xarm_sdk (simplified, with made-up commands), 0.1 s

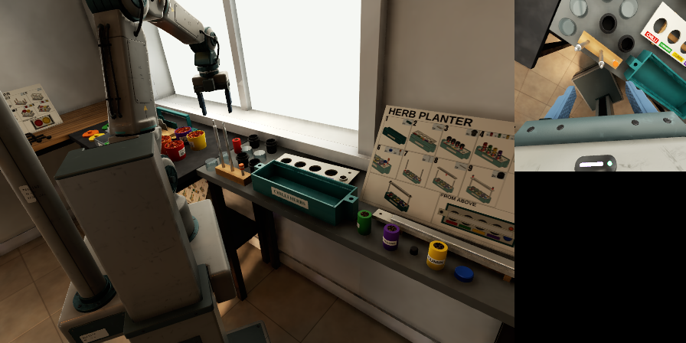R 428 -227 284, 0 0 -100, -35 -94 0, 78. Base. Camera -617 -125 624, 85 -17 -50, -27 -95 -14
arm.set_servo_cartesian([427.8, -226.9, 283.7, -179.9, 0.2, -20.6])
arm.set_gripper_position(604)
base.move(0.0, 0.0, 0.0)

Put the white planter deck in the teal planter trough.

arm.set_servo_cartesian([415.1, -275.7, 263.7, -179.8, -0.1, -25.0])
arm.set_gripper_position(584)
